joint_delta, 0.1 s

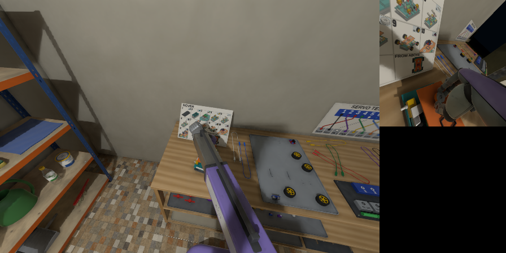R joints -22 84 204 -37 -86 97, 734 157 913, 1 1 -100, 32 -95 0, 19, tips 15 31 122, 24 65 123, 6 63 123, -8 28 65, -17 31 56. Torso joints 691. Base. Camera 40 186 1680, 75 13 -65, 17 -99 0

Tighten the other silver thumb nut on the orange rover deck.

R506505554544342705485t502512496i499494499m500494498r500500499l500500501 B500500500
